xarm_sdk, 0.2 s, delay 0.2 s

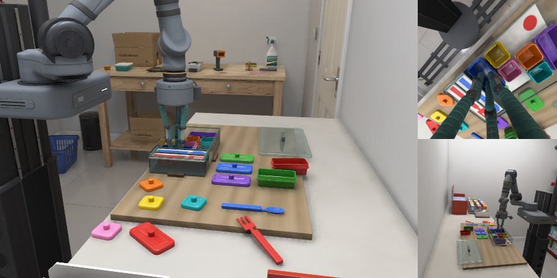R 380 78 55, -1 0 -100, -1 100 0, 18. Base. Camera 644 -830 409, -17 93 -33, 98 18 0
arm.set_servo_cartesian([380.3, 78.5, 55.3, -179.7, -0.3, -179.5])
arm.set_gripper_position(118)
base.move(0.0, 0.0, 0.0)

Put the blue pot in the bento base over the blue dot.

arm.set_servo_cartesian([380.4, 78.6, 50.4, -180.1, -0.4, -179.1])
arm.set_gripper_position(116)
base.move(0.0, 0.2, 0.0)
